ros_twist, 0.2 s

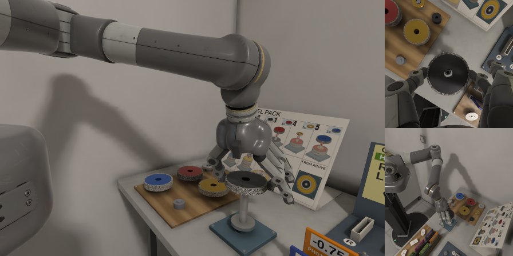R 511 -249 144, 38 -8 -92, -15 -99 3, 91, tips 0 -59 176, 30 94 176, 0 55 178, -30 95 176. Base. Camera 10 -256 374, 94 26 -21, 27 -96 1

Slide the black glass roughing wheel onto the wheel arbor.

twist: {linear: {x: 0.000, y: -0.001, z: -0.044}, angular: {x: 0.00, y: 0.00, z: 0.00}}
gripper: {position: 0.076}
thumb: {thumb_x: 0.000, thumb_y: 0.000, thumb_z: 0.000}
index: {index_x: 0.000, index_y: 0.000, index_z: 0.000}
middle: {middle_x: 0.000, middle_y: 0.000, middle_z: 0.000}
ring: {ring_x: 0.000, ring_y: 0.000, ring_z: 0.000}
cmd_vel: {linear: {x: 0.000, y: 0.000}, angular: {z: 0.00}}
